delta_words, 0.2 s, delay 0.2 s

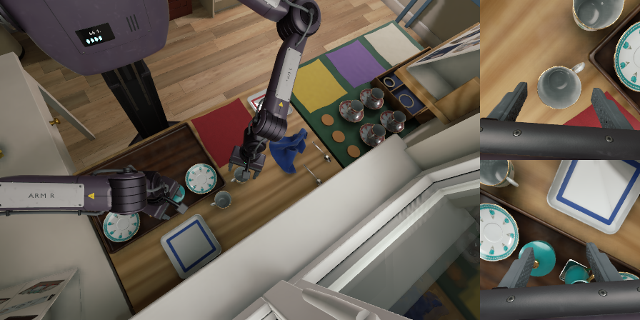R -131 759 121, 16 98 -7, -42 0 -91, 68. L 104 806 257, -5 98 -17, -96 0 29, 84. Base. Camera 886, 11 93 35, 99 -12 0

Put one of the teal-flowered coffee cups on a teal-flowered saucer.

R right 8 up 5 near 55 ccw 7 open 17 L left 2 down 35 near 5 tipaway 0 close 3 B500500500
